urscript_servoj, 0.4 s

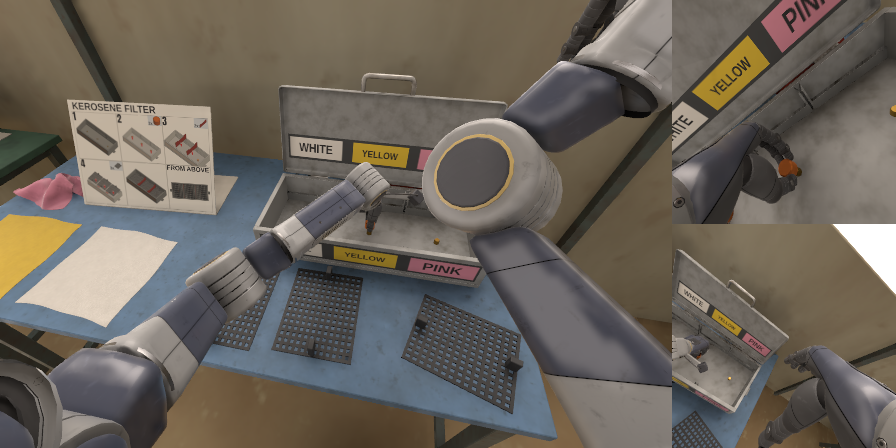R joints -23 109 38 67 -58 -116 -31, 550 -220 488, 0 0 -100, 100 0 0, 96, tips 15 -12 123, 21 106 124, 4 106 125, -13 107 122, -28 104 102. L joints 0 62 -52 49 21 -67 41, 684 20 55, 0 0 -100, -100 0 0, 18, tips 15 -28 124, 24 -60 125, 6 -62 126, -10 -43 56, -22 -42 51. Torso joints 552. Base. Head 10 45. Camera 115 14 615, 69 12 -71, 17 -99 0
servoj([-0.4086, 1.8982, 0.6654, 1.1631, -1.0132, -2.0173, -0.5404]) # right
rq_move(0) # right
set_thumb([0.015, -0.012, 0.123]) # right
set_index([0.021, 0.106, 0.124]) # right
set_middle([0.004, 0.106, 0.125]) # right
set_ring([-0.013, 0.107, 0.122]) # right
set_little([-0.028, 0.104, 0.102]) # right
servoj([-0.0022, 1.0797, -0.9100, 0.8591, 0.3675, -1.1615, 0.7112]) # left
rq_move(208) # left
set_thumb([0.015, -0.028, 0.124]) # left
set_index([0.024, -0.060, 0.125]) # left
set_middle([0.006, -0.062, 0.126]) # left
set_ring([-0.010, -0.043, 0.056]) # left
set_little([-0.022, -0.042, 0.051]) # left
set_torso([0.552])
set_base([0.000, 0.000, 0.0000])
set_head([0.1733, 0.7865])

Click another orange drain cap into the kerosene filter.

servoj([-0.0001, 1.0728, -0.9112, 0.8579, 0.3633, -1.1521, 0.7122]) # left
rq_move(246) # left
set_thumb([0.017, -0.042, 0.121]) # left
set_index([0.023, -0.054, 0.123]) # left
set_middle([0.006, -0.054, 0.123]) # left
set_little([-0.021, -0.041, 0.051]) # left
